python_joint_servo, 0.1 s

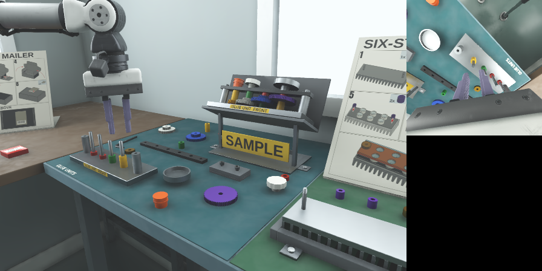R joints -70 97 87 131 83 87 74, 601 26 101, 0 0 -100, -70 71 0, 23. Torso joints 632. Base. Camera 166 -443 269, 82 49 -30, 50 -87 -4
arm.servo_j([-1.219, 1.697, 1.526, 2.284, 1.448, 1.523, 1.298])
arm.gripper.move(0.023)
torso.move(0.632)
base.move(0.000, 0.000, 0.000)

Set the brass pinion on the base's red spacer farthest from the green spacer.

arm.servo_j([-1.218, 1.669, 1.553, 2.159, 1.481, 1.532, 1.422])
arm.gripper.move(0.039)
